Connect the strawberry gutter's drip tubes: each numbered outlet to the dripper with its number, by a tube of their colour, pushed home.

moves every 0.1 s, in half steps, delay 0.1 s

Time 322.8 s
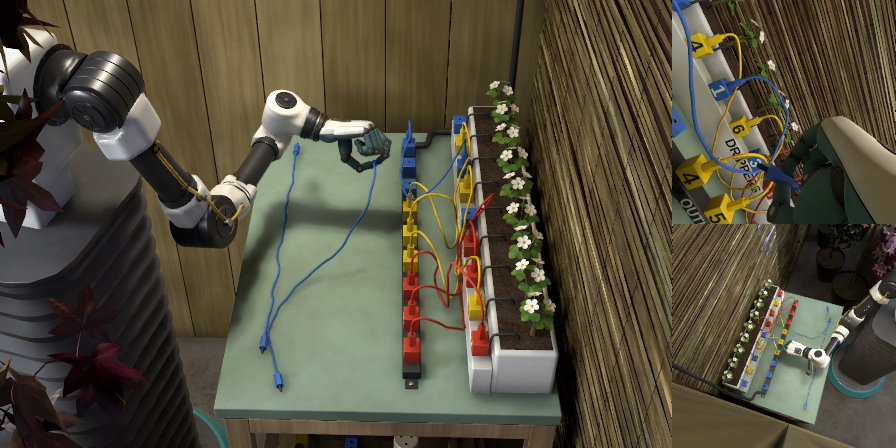C540 R516770607555570454583455532000t519535605i519556608m507545563r490543556l478542551e436756547

R572488452453458487500
R573494453453456487500
R573502453453456487500
R573510458453456487500
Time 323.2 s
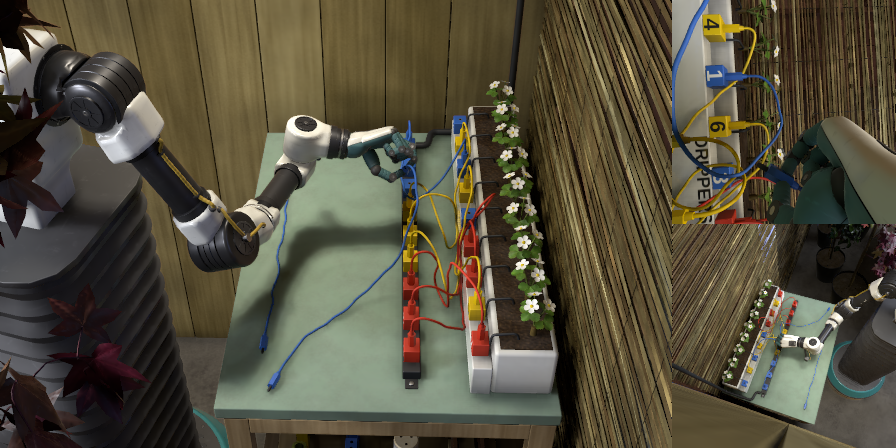C540 R532767598574548454565465568000t519536605i519556608m507545563r490543556l478542551e448750529

R572518462453456487500
R568530472455458488500
R564538478457460488500
R547538489465468491500
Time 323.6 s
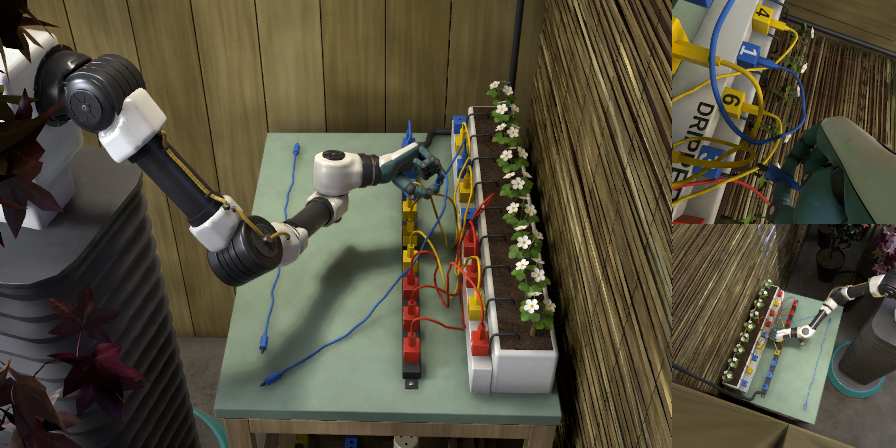C540 R547772591590528466539487591000t519536605i519556608m507545563r490543556l478542551e457741518

R528530495476476493500t502521486i505478484
R512514501488488496500
R502504501t501519489i504481488r500500499
Rt501515492i503485491m500501498r500501498l500501499
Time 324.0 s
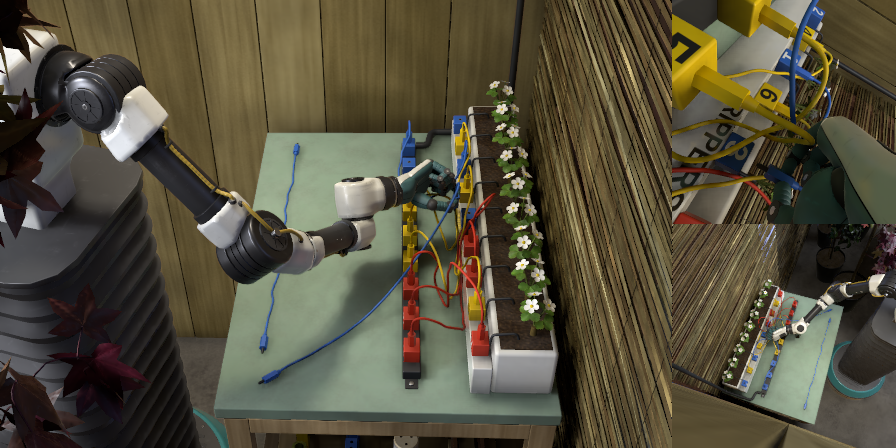C540 R553777590595519475525500597000t518536605i519556608m507545563r490543556l478542551e459739517

Rt500510495i502488494
Rt501511495m500501500
Rm500500501r500500501l500499501
hold
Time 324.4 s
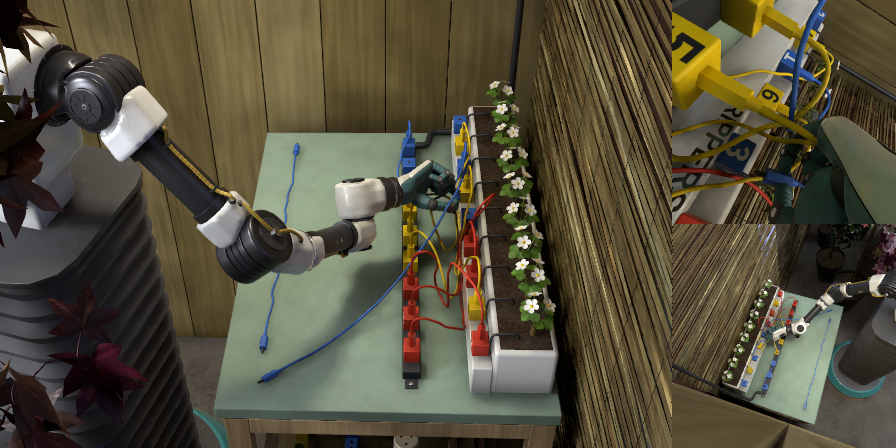C540 R553777590595520475525500597001t516535606i524555608m507546561r490544555l478543550e459739517

R498496503
hold
hold
hold
